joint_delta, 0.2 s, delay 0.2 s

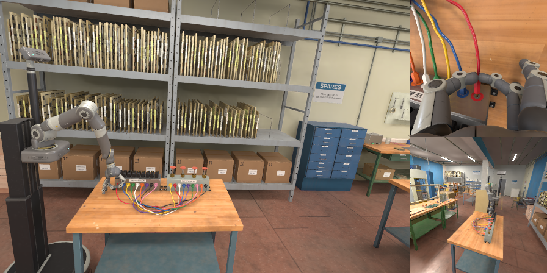R joints 24 56 32 124 77 -35 114, 526 20 53, 24 -8 -97, -97 4 -24, 0, tips 0 -13 159, 30 95 176, 0 9 162, -30 94 176. Torso joints 978. Base. Camera 862 -1673 925, 18 95 -24, 98 -17 8

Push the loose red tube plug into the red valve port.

R495501501498505498502500t500515489i500500500m500474481r500501500 B500500500
